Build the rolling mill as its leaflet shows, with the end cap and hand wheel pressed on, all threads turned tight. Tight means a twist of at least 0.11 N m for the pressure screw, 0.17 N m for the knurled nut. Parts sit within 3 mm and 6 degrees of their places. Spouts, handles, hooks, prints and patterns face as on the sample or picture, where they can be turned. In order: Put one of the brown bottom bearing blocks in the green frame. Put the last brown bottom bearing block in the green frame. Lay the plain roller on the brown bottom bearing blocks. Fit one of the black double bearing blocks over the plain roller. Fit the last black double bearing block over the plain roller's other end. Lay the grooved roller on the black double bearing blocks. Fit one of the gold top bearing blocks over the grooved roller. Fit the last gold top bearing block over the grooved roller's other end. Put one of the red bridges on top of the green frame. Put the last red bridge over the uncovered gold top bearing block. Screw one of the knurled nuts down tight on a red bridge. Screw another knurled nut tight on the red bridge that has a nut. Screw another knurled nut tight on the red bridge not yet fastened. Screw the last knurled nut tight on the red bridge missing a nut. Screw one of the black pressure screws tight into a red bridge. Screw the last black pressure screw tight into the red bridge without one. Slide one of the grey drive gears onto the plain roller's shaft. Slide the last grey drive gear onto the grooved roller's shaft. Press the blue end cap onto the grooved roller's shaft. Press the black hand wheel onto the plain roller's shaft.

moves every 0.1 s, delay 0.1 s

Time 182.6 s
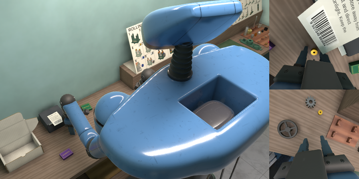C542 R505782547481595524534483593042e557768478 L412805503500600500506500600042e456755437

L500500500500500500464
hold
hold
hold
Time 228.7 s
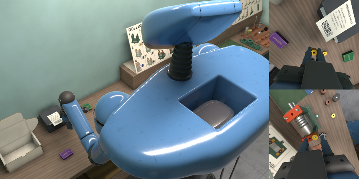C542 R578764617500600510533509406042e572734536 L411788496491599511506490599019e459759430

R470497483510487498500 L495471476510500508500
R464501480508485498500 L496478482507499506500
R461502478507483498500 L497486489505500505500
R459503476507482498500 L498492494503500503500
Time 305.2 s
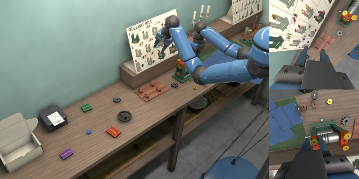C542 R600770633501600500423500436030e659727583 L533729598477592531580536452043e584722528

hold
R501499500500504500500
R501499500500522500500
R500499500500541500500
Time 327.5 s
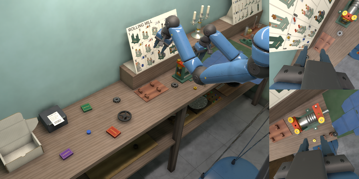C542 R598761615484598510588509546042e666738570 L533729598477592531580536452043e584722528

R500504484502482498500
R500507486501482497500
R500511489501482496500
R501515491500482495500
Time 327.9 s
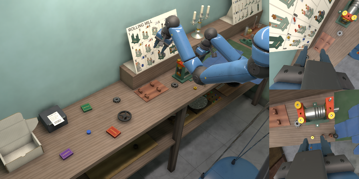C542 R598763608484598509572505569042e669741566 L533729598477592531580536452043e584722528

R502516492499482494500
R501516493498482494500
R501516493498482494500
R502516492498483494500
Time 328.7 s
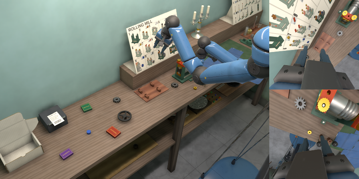C542 R599778602499600501524500597042e667741564 L533729598477592531580536452043e584722528

R500517493500481499500
R500516492500481500500
R500517492500481500500
R500517493500482500500
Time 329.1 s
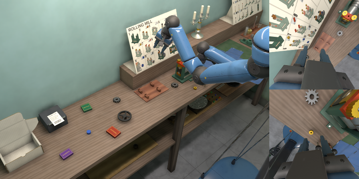C542 R600786599500600500495500600042e669742562 L533729598477592531580536452043e584722528

R500516494500483500500
R500514494500484501500
R500511495500487501500
R501508496500491500500
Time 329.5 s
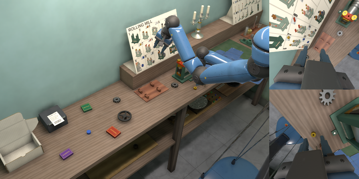C542 R599792596500600500469500595042e670743560 L533729598477592531580536452043e584722528

R501504498500495500500
hold
hold
R500503500
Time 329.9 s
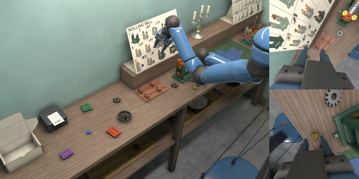C542 R600794595500600500463500593042e671744560 L533729598477592531580536452043e584722528

R500507500
R500513501
R500518501
R500517500
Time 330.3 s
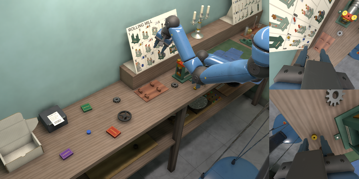C542 R599799595500600500463500593042e671744560 L533729598477592531580536452043e584722528

R500514500
R500510500
R500505500
hold
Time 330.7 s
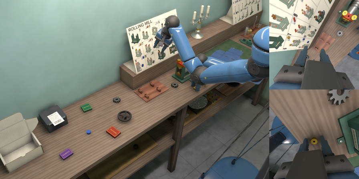C542 R599804596500600500463500593042e671744560 L533729598477592531580536452043e584722528

hold
R501500500500500500460
R501500499500500500460
R500500499500500500460
hold
R500499500
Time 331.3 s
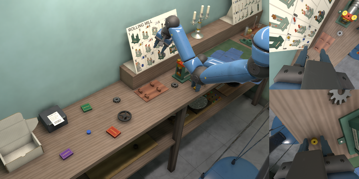C542 R600805595500600500463500593042e671744560 L533729598477592531580536452043e584722528

R500499500500500500473
hold
hold
R500499500
R500495500
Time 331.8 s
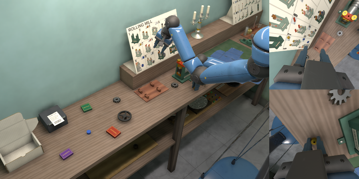C542 R599805595500600500463500593019e671744560 L533729598477592531580536452043e584722528

R500489501
R500479503
R499468506500499500500
R498459511500498500500
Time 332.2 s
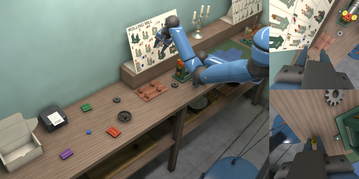C542 R599798596500600500463500593019e671744560 L533729598477592531580536452043e584722528

R498453516500498500500
R496451520502497502500
R495451523504497505500
R495453525505497507500
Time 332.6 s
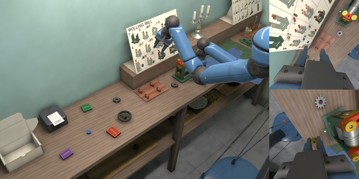C542 R598777604497600502459497591019e667741564 L533729598477592531580536452043e584722528

R494458528505497508500
R494469533503497504500
R495481539500498499500
R494494542497498494500
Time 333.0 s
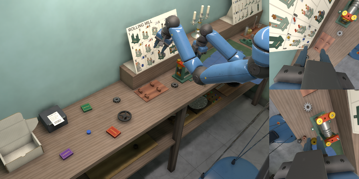C542 R595761618489599507456489589019e663736571 L534729598477592531580536452043e584722528

R494504543495497492500
R495510541496497493500
R496512535498498496500
R497509525
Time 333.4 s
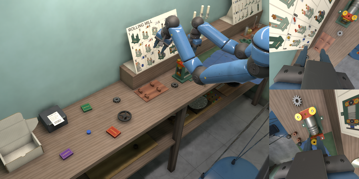C542 R593763636499600500452500588019e654722585 L533729598477592531580536452043e585722528

R498505516500499500500
R500503507
R500501502
hold
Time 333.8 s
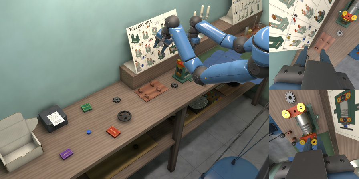C542 R592765643500600499451501587019e652715590 L533729598477592531580536452043e585722528

hold
R500502499
R500504499501500499500
R500505499
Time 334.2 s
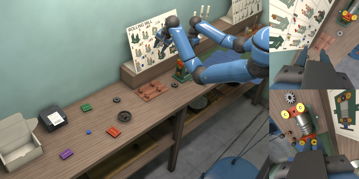C542 R592766643500600500451500587019e652715590 L533729598477592531580536452043e584722528

R500505500
R500506500
R500506500
R500504500
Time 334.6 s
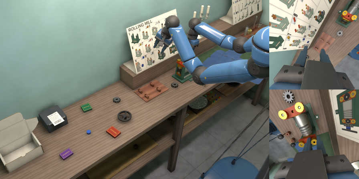C542 R592769643501600500451500587019e652715590 L533729598477592531580536452043e584722528

R500503500
hold
hold
hold
R500502500500521500500
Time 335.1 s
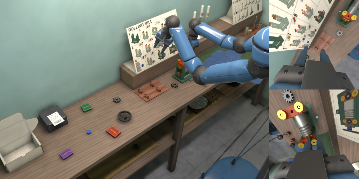C542 R592769643501600500451500587019e652715590 L534729598477592531580536452043e585722528

R500502500500542500500
R500502500500549500500
R500502500500550500500
R500502500500551500500
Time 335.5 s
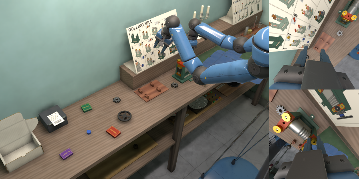C542 R592769643501600500499500600019e652715590 L534729598477592531580536452043e584722528

R500502500500551500500
R500501499500550500500
R500501499501550500500
R500501499501550500500
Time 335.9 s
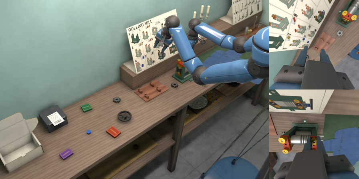C542 R592769643501600500568500573019e652715590 L533729598477592531580536452043e584722528

R500501499500550500500
R500501499500550500500
R500501499500550500500
R500501499500549500500
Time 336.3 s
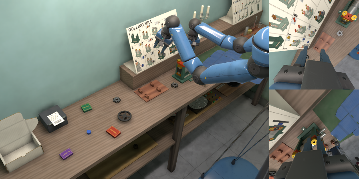C542 R592769643500600500600500505019e652715590 L533729598477592531580536452043e584722528

R500501499500549500500
R500501499500550500500
R500501499500550500500
R500501499500549500500
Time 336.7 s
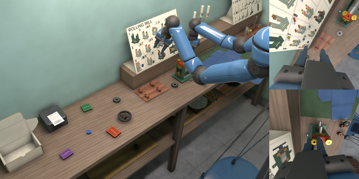C542 R592769643500600500576500435019e652715590 L533729598477592531580536452043e584722528

R500501499500549500500
R499501499500549500500
R499501499500550499500
R499501500500550500500
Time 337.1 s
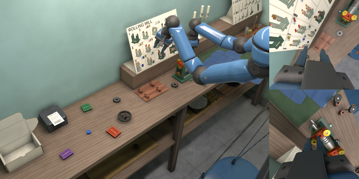C542 R592769643500600500510500401019e652715590 L533729598477592531580536452043e584722528

R500501500500546500500
R500501500500528500500
R499501500500509500500
hold
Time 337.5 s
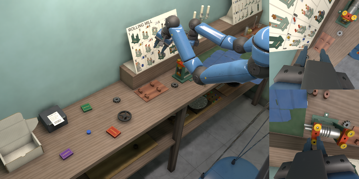C542 R592769643500600500450500413019e652715590 L533729598477592531580536452043e584722528

R499501500500500500500
hold
R499501500500500500512
hold
R500501500500499500500
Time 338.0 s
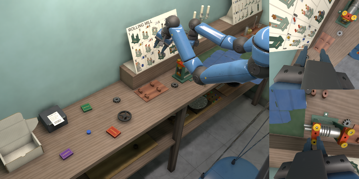C542 R592769643501600500448500414019e652715590 L534729598477592531580536452043e585722528

hold
hold
hold
R500499499500496500500
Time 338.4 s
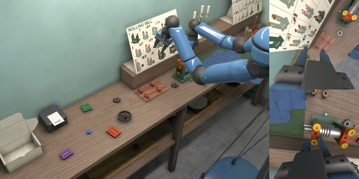C542 R592770643501600500449500414031e652715590 L533729598477592531580536452043e584722528

R500499499500478500500
R500499500500459500500
R500500500500450500500
R500500500500449500500
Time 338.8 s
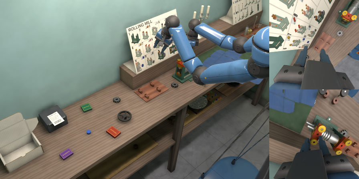C542 R592770643501600500489500401031e652715590 L533729598477592531580536452043e584722528

R500500500500449500500
R501499500499449500500
R501499500499448500500
R500499500500448500500
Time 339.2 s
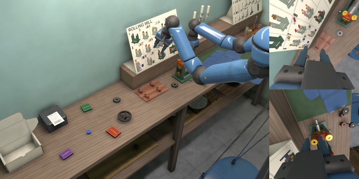C542 R592770643501600500563499422031e652715590 L533729598477592531580536452043e584722528

R500500499500449500500
R500500499500449500500
R500500500500449500500
R500500500499449500500
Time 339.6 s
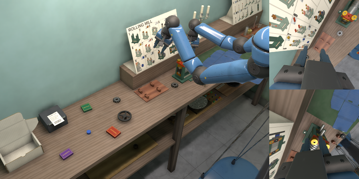C542 R592770643500600500600500490031e652715590 L533729598477592531580536452043e584722528

R501500500499449500500
R501499500500448500500
R500499500500448500500
R500500499500449500500
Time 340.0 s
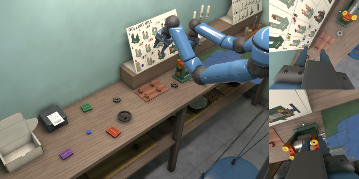C542 R592770643500600500577500564031e652715590 L533729598477592531580536452043e584722528

R500500499500449500500
R500500500500449500500
R500499500500449500500
R500499500500448500500
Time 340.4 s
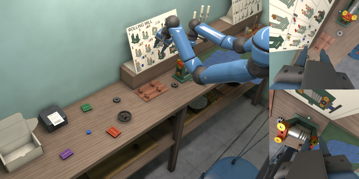C542 R592770643500600500509500600031e652715590 L533729598477592531580536452043e584722528

R500500500500448500500
R501500500500449500500
R501499500500449500500
R500499499500449500500
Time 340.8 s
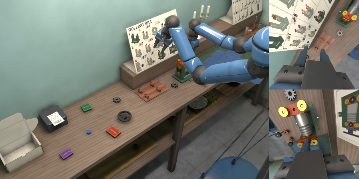C542 R592770643500600500436500577031e652715590 L533729598477592531580536452043e584722528

R500500499500449500500
R500500500500448500500
R500500500500448500500
R500499500500449500500
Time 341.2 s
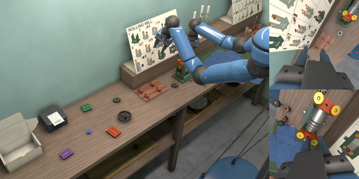C542 R592770643500600500400500508031e652716590 L533729598477592531580536452043e584722528

R500500500500449500500
R500500500500453500500
R501499499500471500500
R501499499500490500500
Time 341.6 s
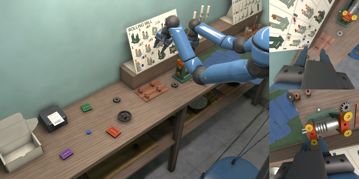C542 R592770643500600500419500441031e652715590 L533729598477592531580536452043e584722528

R500500500
hold
hold
R500500500500500500469
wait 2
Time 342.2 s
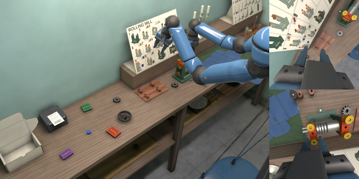C542 R592770643500600500422500438031e652715590 L533729598477592531580536452043e584722528

hold
hold
R500499499
R500499499500504500500
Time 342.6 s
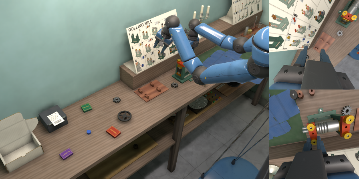C542 R592770643500600500422500438020e652715590 L533729598477592531580536452043e584722528

R500499499500522500500
R500499499500541500500
R500499499500550500500
R500499499500551500500
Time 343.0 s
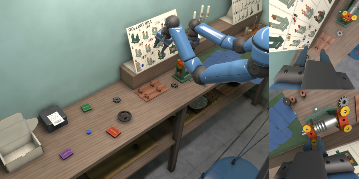C542 R592770643500600500406500466020e652715590 L533729598477592531580536452043e584722528

R500499499500551500500
R500499499500551500500
R500499499500551500500
R500499499501552500500
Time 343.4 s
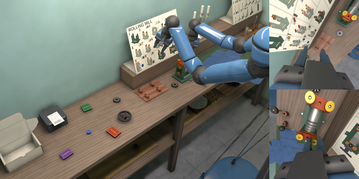C542 R592770643500600500410500543020e652715590 L533729598477592531580536452043e584722528

R499499499501552500500
R499499499500551500500
R499499499500551500500
R499499499500551500500
